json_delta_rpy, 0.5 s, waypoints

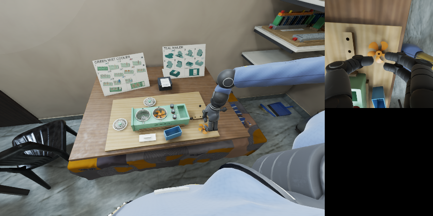R 472 -447 876, 0 0 -100, -98 18 0, 24, tips 0 -24 159, 15 23 160, -15 23 160. Base. Head -18 50. Camera 128 -32 1588, 61 -19 -77, -30 -95 0

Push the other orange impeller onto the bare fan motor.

{"arm": {"position": {"x": 2.1, "y": -0.1, "z": -45.6}, "thumb": {"thumb_x": 0.0, "thumb_y": -0.3, "thumb_z": -0.3}, "index": {"index_x": 0.0, "index_y": -0.1, "index_z": 0.0}, "middle": {"middle_x": 0.0, "middle_y": -0.2, "middle_z": 0.0}}, "base": {"forward": 0.1, "left": 0.1, "turn_left": 0.0}, "head": {"pan": -0.1, "tilt": 0.0}}
